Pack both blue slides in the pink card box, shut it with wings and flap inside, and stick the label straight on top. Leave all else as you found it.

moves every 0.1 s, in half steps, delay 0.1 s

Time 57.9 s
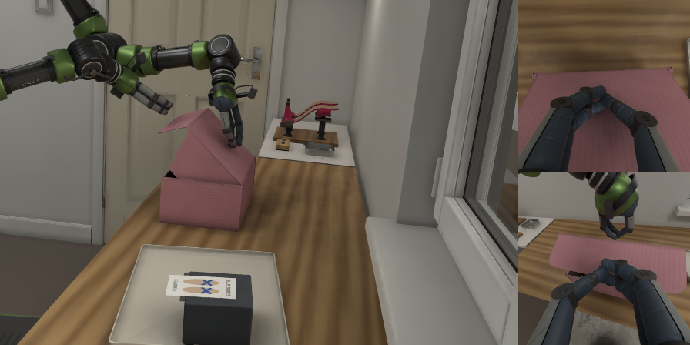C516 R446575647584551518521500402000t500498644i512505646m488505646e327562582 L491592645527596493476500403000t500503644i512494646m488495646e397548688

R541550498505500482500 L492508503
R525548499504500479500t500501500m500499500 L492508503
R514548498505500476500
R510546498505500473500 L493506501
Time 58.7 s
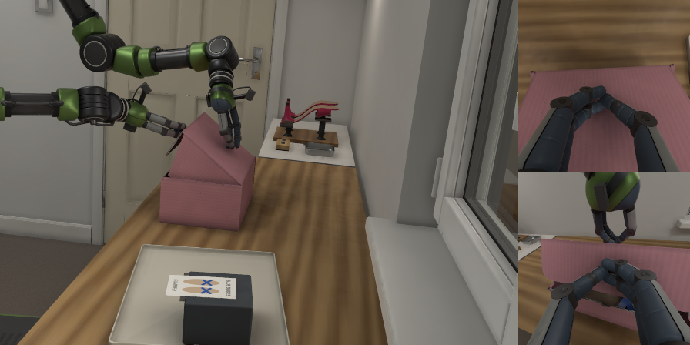C516 R455588647594528520521500402000t500497645i512505646m488506646e328563584 L490594645527596493475500403000t500503644i512494646m488495646e396549689

R518536496507502468500 L495506502501500503500
R513534497506502470500 L492506503500500504500
R505538498505500473500 L489510504501500507500
R498544499505500478500t500502499 L486514502502500510500
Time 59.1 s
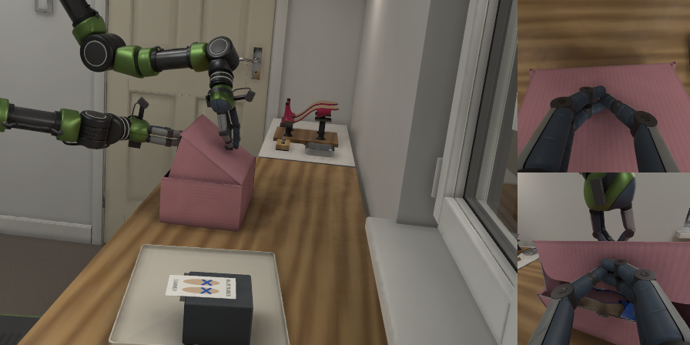C516 R458593647597511521521500402000t500496645i512504646m488505645e331564585 L489594645525597494475500403000t500503644i512494646m488495646e396549689

R493546501504500479500 L483518503502500510500
R493544501503500481500 L483520503504500511500
R490536502503500481500 L484520501504500511500
R490530502505500482500 L484520501504500511500
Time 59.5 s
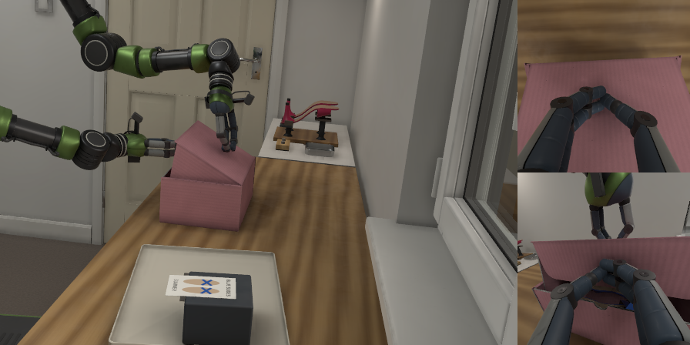C516 R457600647598499521521499402000t500496645i512503645m488505645e334564586 L487596646520598495475500403000t500503644i512494646m488495646e397548688

R487522503505502487500 L486520502502500510500
R486516502503502490500t500502499i500501500 L486520502502500510500
R483510503 L486520502503500508500
R482506504i500501500 L484520501503500508500
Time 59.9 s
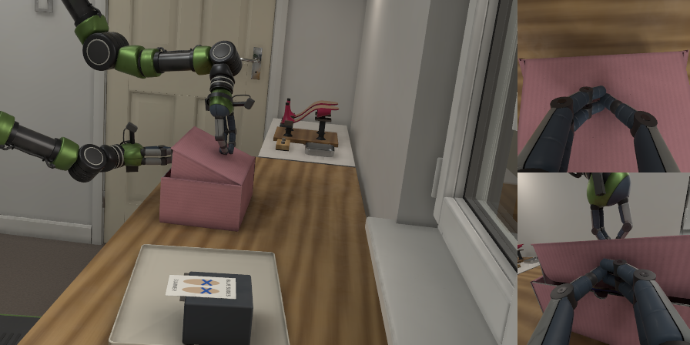C516 R455603646598492520520500402000t500496645i512504645m488505645e336564587 L486598646515599496475500403000t500503644i512494646m488495645e398547688

R481502506 L486520502503500508500
R479496505500498500500 L487520503501500507500
R470490507501498503500i500499500 L490518502
R463484506500498504500 L490516502500500504500
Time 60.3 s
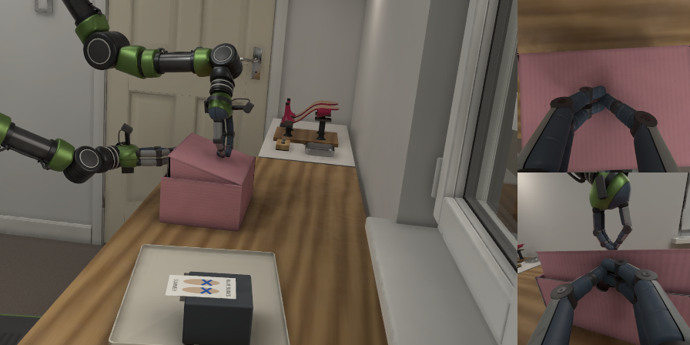C516 R452604647598492520520500402000t500496645i512505646m488504645e335564586 L484600646512599497475500403000t500503644i512494646m488495645e399547688

R468486506500498504500
Rt500502499
L496506500
hold
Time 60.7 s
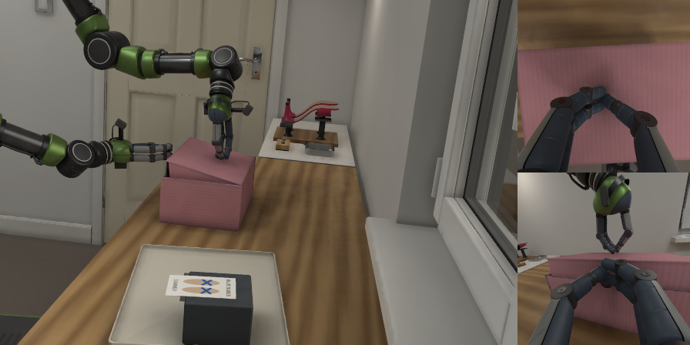C516 R447602647598495520520500402000t500496645i512505646m488506646e331563583 L484601646510599497475500403000t500503644i512494646m488495645e399547688

hold
hold
hold
R496502503
hold
hold
R496502503
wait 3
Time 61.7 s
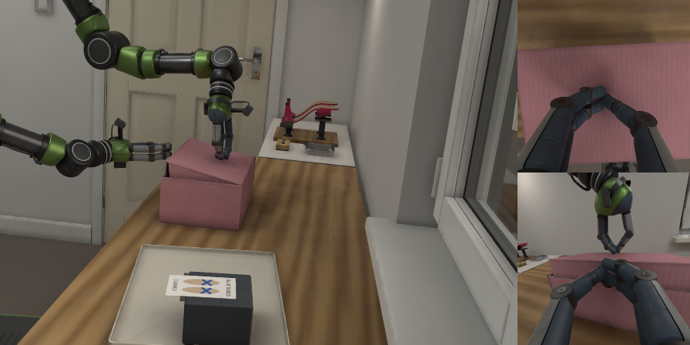C516 R447602648598495520521500402000t500496645i512505646m488506646e330563583 L484601646510599497475500403000t500503644i512494646m488495645e399547688

R496494494500502500500t500500499i500500499m500501500 L495512502
R493486487500504500500t500493500i500506500m500506500 L492520503
R489480481500506500500t500485501i500512501m500512501 L490526502
R488478480500508500500t500484501i500514501m500513501 L490526502
R486478479500508500500 L493524501
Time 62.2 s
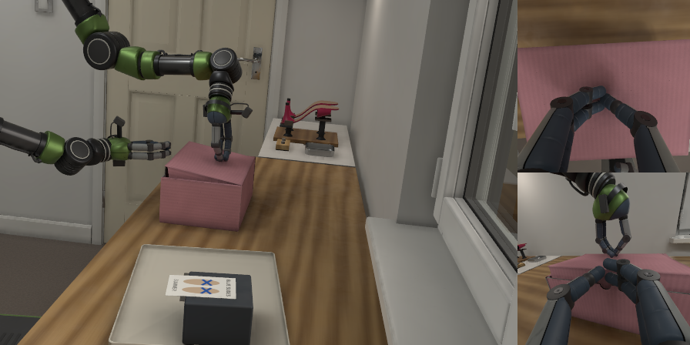C516 R447601647598495519519500402000t500493644i512508646m488508646e328563582 L483603646510599497475500403000t500503644i512494646m488495645e398547688

R486478479500508500500m500505500 L493522501
R487478478500506500500 L495518502
R488480480500506500500 L496516500
R491484487 L497512501
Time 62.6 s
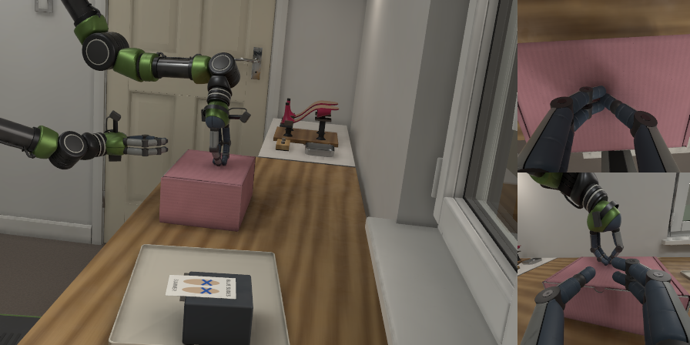C516 R445597643599495515515500401023t500479645i512520647m488520647e324562580 L482606646510599497475500403000t500503644i512494646m488495645e398548688

R495492493
Lt500497499i500502499m500503500
Lt500492496i500506497m500506498
Lt500489495i500508496m500508497
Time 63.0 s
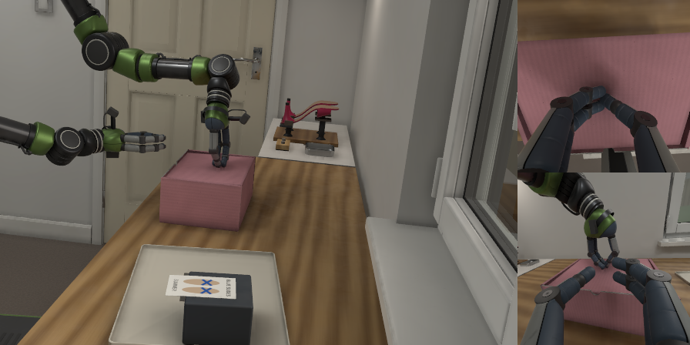C516 R444595641599495513513500401024t500479645i512520647m488520647e322561579 L482607646510599497475500403000t500503644i512494646m488495645e398548688

Lm500508497
R500502496498500499500 L498502499t500491495
R513504466489500499500 L498488499t500498498i500502499m500502499
R526506430479500501500 L500470500t500511501i500492501m500492501
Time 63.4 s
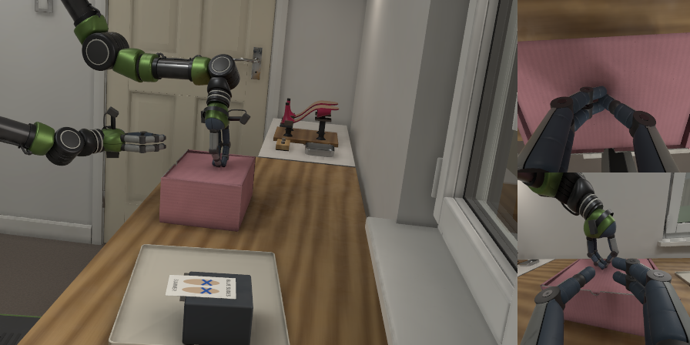C516 R444594641599495513513500401024t500479645i512520647m488520647e322561579 L482607646510599497475500403000t500501644i512495645m488496645e398548688

R540510399470498501500 L505450498501498498500t500519502i500485501m500485501
R550516375464498504500 L514438498500494500500t500518502i500485501m500485501
R556520358459498506500 L523432494500490500500
R559524346455498509500 L532432494500486500500
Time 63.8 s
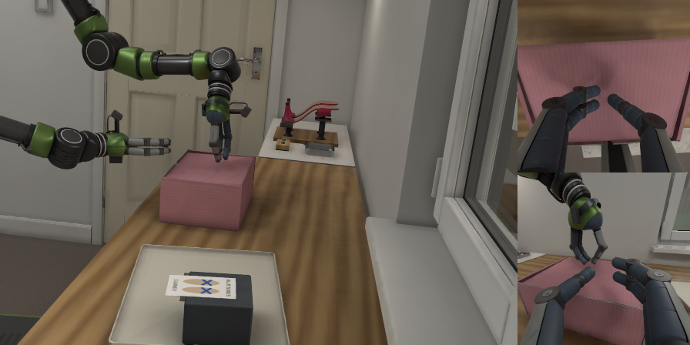C516 R449595628599496515514488402024t500479645i512520647m488520647e319561586 L483601646510599497476500403016t500517645i512484646m488485646e398547688

R560524340453498508500 L538432490500484500500
R560524337452498507500 L541432489500482500500
R558522336452498507500 L538440490500484500500
R554520335452498507500 L525460495
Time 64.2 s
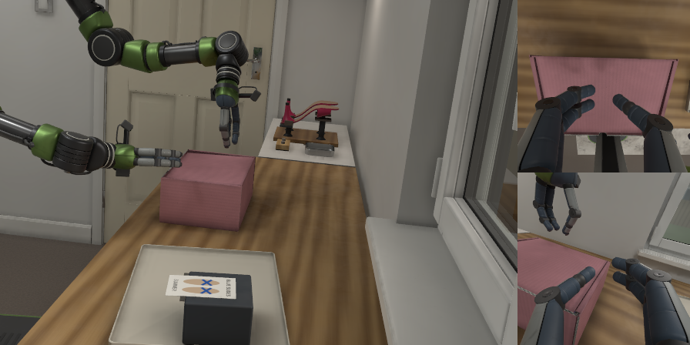C516 R458598607599502517517468407024t500479645i512520647m488520647e327563597 L488592645510599498483500402025t500522646i512480646m488480646e403544686

R548520334452498507500
R539518334453498505500 L503492499
R530518334451498504500
R524518333450498506500
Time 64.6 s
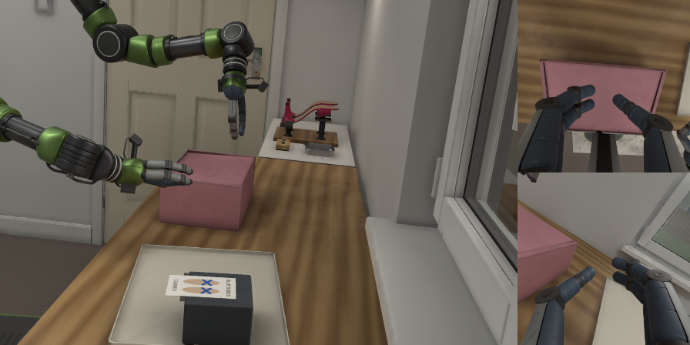C516 R467601579598510517520443420024t500479645i512520647m488520647e342565595 L492585644510599499488500401025t500522646i512479647m488480646e405541685

R516516331450498506500
R507516331450498506500
R497518333448498505500
R485518334447498507500
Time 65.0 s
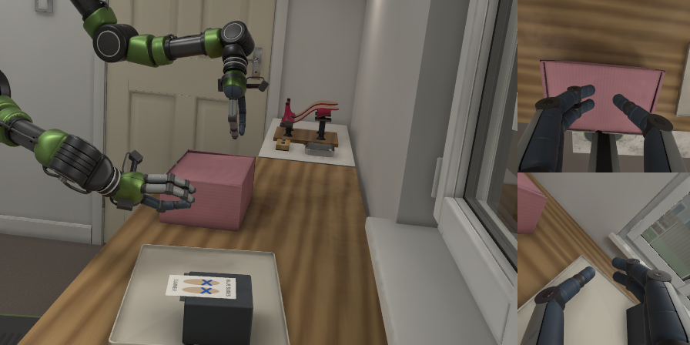C516 R470604556597516516522427435024t500479645i512520647m488520647e354565586 L492585644510599499488500401025t500522646i512479647m488480646e405541685

R478518334447498507500
R469518334447498507500
R464518336448496505500
R461518337450496506500
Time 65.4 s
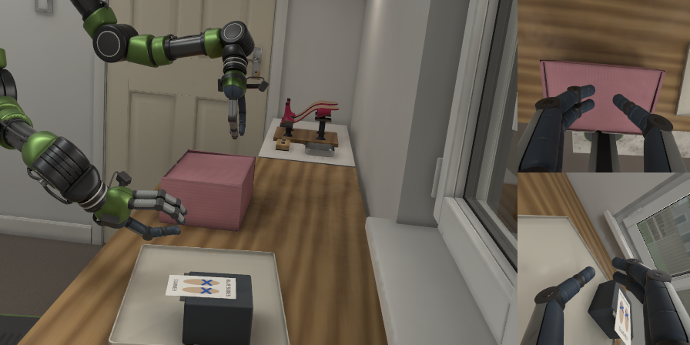C516 R468607529597523512525413458024t500479645i512520647m488520647e362563576 L492585644510599499488500401025t500522646i512479647m488480646e405541685

R461518337450496506500
R461518337449498508500
R463516356454498506500
R473510402467500503500
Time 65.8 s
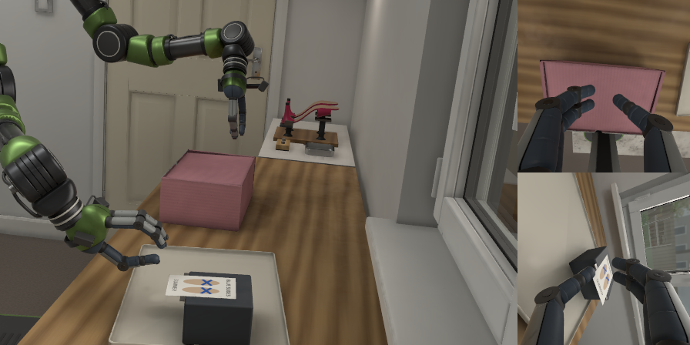C516 R462610500596528507529405487024t500479645i512520647m488520647e366559564 L492585644510599499488500401025t500522646i512479647m488480646e405541685

hold
R493502483492500503500
hold
hold
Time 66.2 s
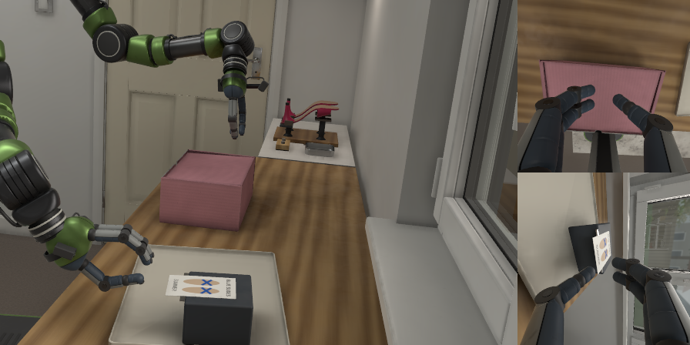C516 R459612488595530503530405501024t500479645i512520647m488520647e368556558 L492585643510599499488500401025t500522646i512479647m488480646e405541685

hold
R514518503t500501500i500499500m500499500
R530534504t500504499i500496499m500496499
R542542505t500501500i500498500m500498500
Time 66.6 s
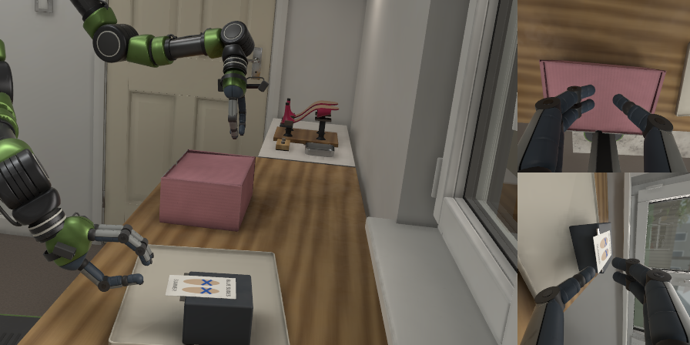C516 R459612487595531503531405501024t500479645i512520647m488520647e368556557 L492585644510599499488500401025t500522646i512479647m488480646e405541685

R546540506t500505499i500496499m500495499
R546528506t500499500i500500501m500500501
R545516505t500502500i500497500m500497500
R537508503500500500500t500503501i500496500m500496500
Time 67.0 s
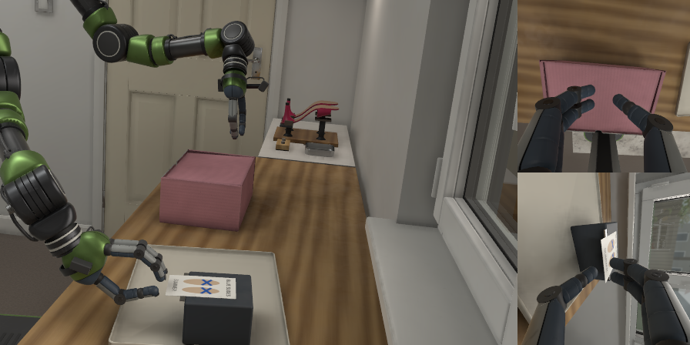C516 R466618488595531503531405501016t500483645i512517646m488516646e374552553 L492585644510599499488500401025t500522646i512479647m488480646e405541685

R526504502t500503501i500495500m500495500
Rt500504500i500495500m500495500
Rt500505500i500495500m500495500
Rt500505500i500495500m500495500
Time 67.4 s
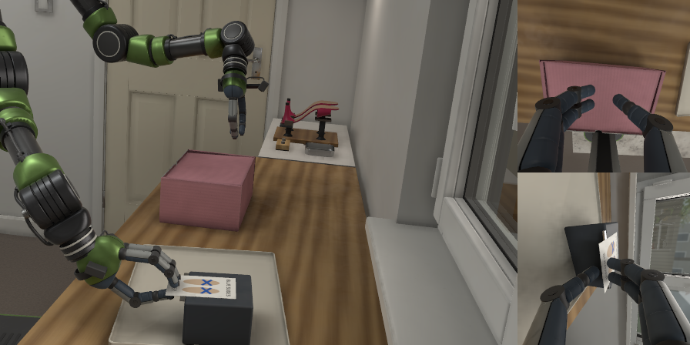C516 R471619488595531503531405501010t500485645i512512647m488512647e377550550 L492585644510599499488500401025t500522646i512479647m488480646e405541685

Rt500505500i500495500m500495500
Rt500505500i500495500m500498500
R499500502t500505500i500501500m500500499
Rt500503498i500497498m500497498
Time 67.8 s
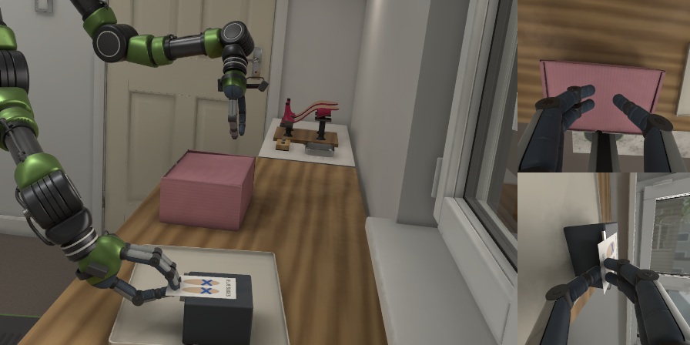C516 R472619488595531503531405501000t500491646i512508647m488508647e378549550 L492585644510599499488500401025t500522646i512479647m488480646e405541685

R499498502t500505496i500494497m500493497
R502488501499500502500t500508495i500490496m500490496
R504474502500500504500m500491497
R505460503500500509500i500492497
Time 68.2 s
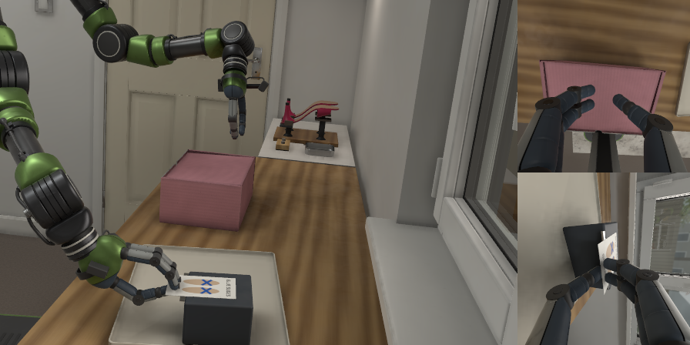C516 R472619488595531503531405501000t500493644i512507646m488507646e378550550 L492585644510599499488500401025t500522646i512479647m488480646e405541685

R506450501499500511500i500493497m500493497
R506438501500500513500
R508428502499500515500
R508418502498500517500
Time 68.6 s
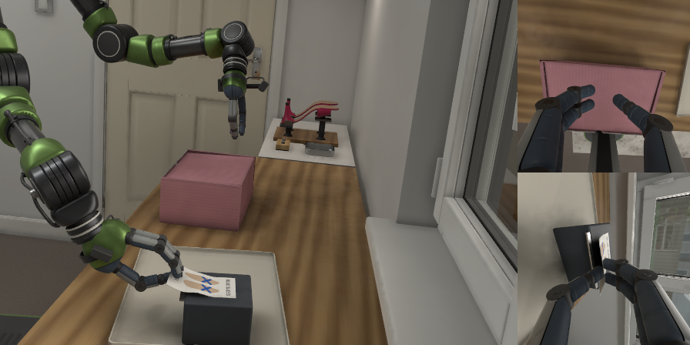C516 R473612488593536503536407501000t500493644i512506646m488506646e377551553 L492585644510599499488500401025t500522646i512479647m488480646e405541685

R508416502498498517500t500505498i500495498m500495498
R502410501499498511500t500504498i500496498m500496498
R496408503501500503500
R495430502501500498500
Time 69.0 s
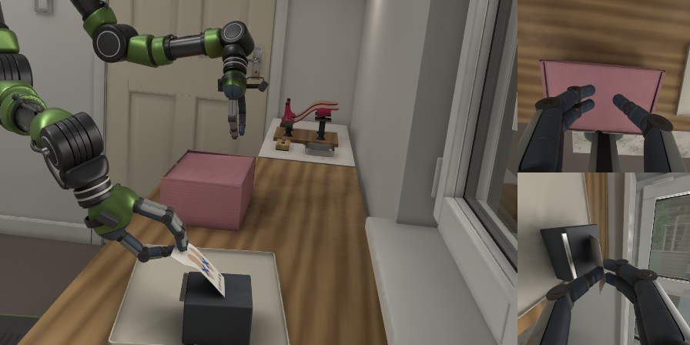C516 R474599488590544503544410502000t500493644i512506646m488506646e378551554 L492585644510599499488500401025t500522646i512479647m488480646e405541685

R494458504
R496482503
hold
hold
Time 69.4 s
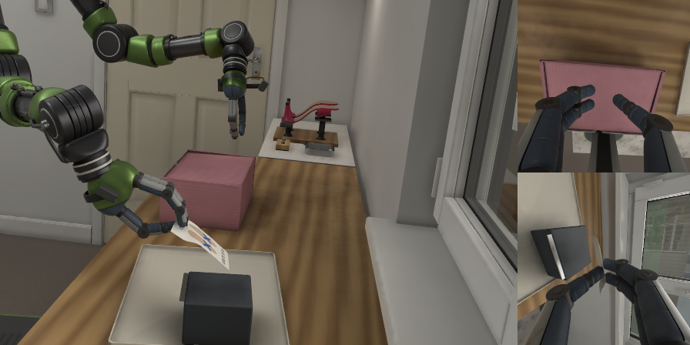C516 R474590488590544503544410501000t500493644i512506646m488506646e377552554 L492585644510599499488500401025t500522646i512479647m488480646e405541685

hold
hold
hold
R499498502
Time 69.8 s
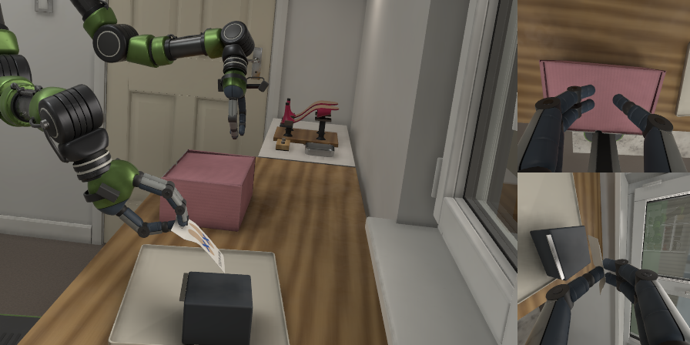C516 R474590488590544504544410501000t500493644i512506646m488506646e377552554 L492585644510599499488500401025t500522646i512479647m488480646e405541685

hold
R499498502
hold
hold
R496498556
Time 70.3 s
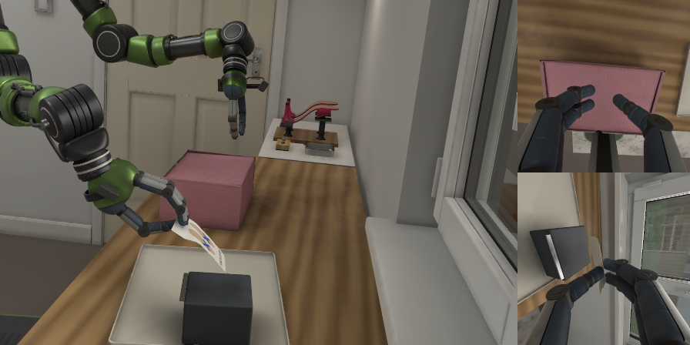C516 R474590488590544504544410501000t500493644i512506646m488506646e377552554 L492585644510599499488500401025t500522646i512479647m488480646e405541685

R496498610500502500500
R494498658500504500500
R492494675499506497500
R491494682i500495498m500494498
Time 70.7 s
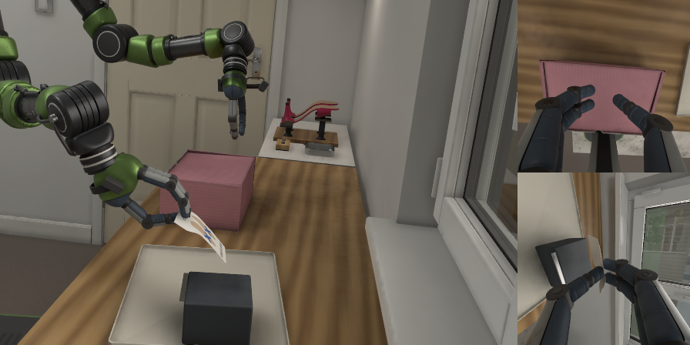C516 R474590497590544503544410501000t500493644i512506646m488506646e373557563 L492585643510599499488500401025t500522646i512479647m488480646e405541685

R491496682499504497500t500506498i500494497m500493497
R492496680501504498500t500507498i500493497
R492496680501504498500
R492496680501504498500t500507497m500493497
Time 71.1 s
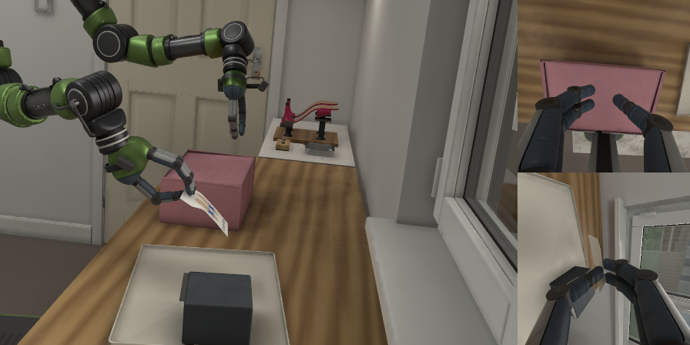C516 R473589528590543500543410500000t500493644i512506646m488506646e362563580 L492585644510599499488500401025t500522646i512479647m488480646e405541685

R491496682499504497500
R491494682
R491496682501504498500t500505498i500494497m500494497
R492496680t500506497m500493497
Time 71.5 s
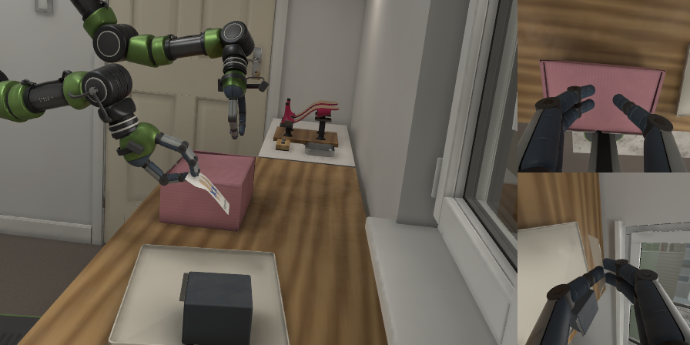C516 R472588556590543497543410499000t500493644i512506646m488506646e351565591 L492585644510599499488500401025t500522646i512479647m488480646e405541685

R492496680502504496500i500493497
R492496680
R492496680501504498500t500505498i500495498m500494497
R494496681501504498500t500506498i500494498m500493497
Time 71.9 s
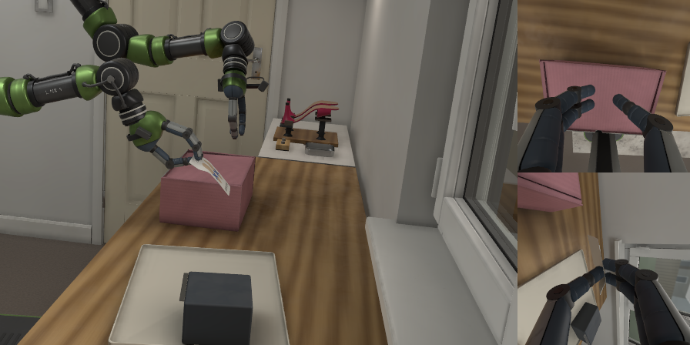C516 R472588584591542495542409498000t500493644i512506646m488506646e343565592 L492585644510599499488500401025t500522646i512479647m488480646e405541685

R493496682i500494497
R493496682501504498500t500507497i500493497
R491498682m500492497
R491498682501504498500
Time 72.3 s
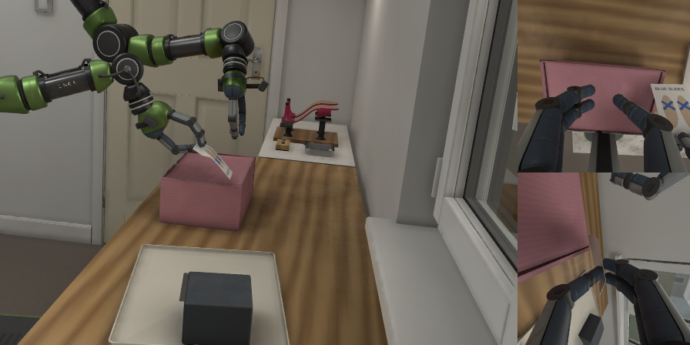C516 R471587612591542492541409497000t500493644i512506646m488506646e346565592 L492585644510599499488500401025t500522646i512479647m488480646e405541685

R489504673
R486522643501502503500t500506498i500494498m500493497
R482542603t500507497i500493497m500492496 L496504503
R478556561501500507500t500506498i500494498m500493497 L490520502500498500500
